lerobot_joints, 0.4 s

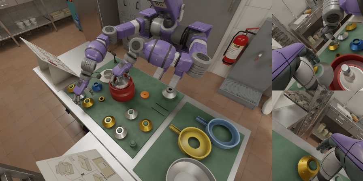R joints 123 21 -101 50 76 -52 38, 749 -145 928, 1 0 -100, 100 -1 1, 86, tips 15 -4 124, 24 97 126, 6 97 125, -10 40 66. L joints 129 29 -81 99 69 -78 53, 573 15 1055, 1 0 -100, -95 32 -1, 72, tips 15 1 125, 24 -86 126, 6 -86 125, -10 -40 63. Torso joints 378. Base. Camera 892 434 1585, -46 -44 -77, -66 75 -4
{"right_j1.pos": 122.8, "right_j2.pos": 20.5, "right_j3.pos": -101.2, "right_j4.pos": 50.4, "right_j5.pos": 76.1, "right_j6.pos": -51.8, "right_j7.pos": 38.5, "right_grip.pos": 90, "right_thumb_x.pos": 14.8, "right_thumb_y.pos": -3.8, "right_thumb_z.pos": 124.3, "right_index_x.pos": 24.0, "right_index_y.pos": 97.5, "right_index_z.pos": 125.7, "right_middle_x.pos": 6.4, "right_middle_y.pos": 97.0, "right_middle_z.pos": 125.0, "right_ring_x.pos": -9.9, "right_ring_y.pos": 40.3, "right_ring_z.pos": 66.0, "left_j1.pos": 128.5, "left_j2.pos": 29.2, "left_j3.pos": -81.2, "left_j4.pos": 98.8, "left_j5.pos": 69.4, "left_j6.pos": -78.0, "left_j7.pos": 52.5, "left_grip.pos": 75, "left_thumb_x.pos": 15.0, "left_thumb_y.pos": 1.0, "left_thumb_z.pos": 125.0, "left_index_x.pos": 23.5, "left_index_y.pos": -86.3, "left_index_z.pos": 125.5, "left_middle_x.pos": 6.1, "left_middle_y.pos": -85.6, "left_middle_z.pos": 125.3, "left_ring_x.pos": -10.0, "left_ring_y.pos": -40.4, "left_ring_z.pos": 62.5, "t1.pos": 378.4, "forward.pos": 0.0, "left.pos": 0.0, "turn_left.pos": 0.0}

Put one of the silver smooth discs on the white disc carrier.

{"right_j1.pos": 123.1, "right_j2.pos": 20.6, "right_j3.pos": -101.2, "right_j4.pos": 50.7, "right_j5.pos": 76.1, "right_j6.pos": -52.0, "right_j7.pos": 38.6, "right_grip.pos": 89, "right_thumb_x.pos": 14.8, "right_thumb_y.pos": -3.4, "right_thumb_z.pos": 124.3, "right_index_x.pos": 23.9, "right_index_y.pos": 97.5, "right_index_z.pos": 125.7, "right_middle_x.pos": 6.4, "right_middle_y.pos": 96.4, "right_middle_z.pos": 125.0, "right_ring_x.pos": -9.9, "right_ring_y.pos": 40.2, "right_ring_z.pos": 65.3, "left_j1.pos": 129.6, "left_j2.pos": 24.0, "left_j3.pos": -80.9, "left_j4.pos": 102.6, "left_j5.pos": 70.5, "left_j6.pos": -78.5, "left_j7.pos": 55.5, "left_grip.pos": 59, "left_thumb_x.pos": 14.9, "left_thumb_y.pos": -1.4, "left_thumb_z.pos": 125.0, "left_index_x.pos": 23.6, "left_index_y.pos": -86.7, "left_index_z.pos": 125.6, "left_middle_x.pos": 6.2, "left_middle_y.pos": -83.6, "left_middle_z.pos": 125.4, "left_ring_x.pos": -10.0, "left_ring_y.pos": -40.4, "left_ring_z.pos": 63.3, "t1.pos": 377.0, "forward.pos": -0.1, "left.pos": 0.0, "turn_left.pos": 0.0}
